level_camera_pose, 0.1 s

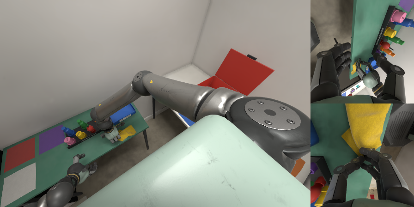R -281 779 254, -4 100 -3, 67 1 -75, 0, tips 0 -3 142, 23 2 144, 0 13 148, -23 1 144. L -374 686 91, -20 81 56, -54 -56 63, 56, tips 0 37 145, 23 -36 147, 0 -36 146, -23 -36 146. Base. Camera 806, 0 82 58, 100 0 0
R430695313496600497567501425000t500500500i500500500m500500500r500500500 L407671273480581556446444563056t500500500i500500500m500500500r500500500 B500500500

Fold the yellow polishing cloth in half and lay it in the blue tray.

R431695311496600497568500427001t500506497m500490496r500501500
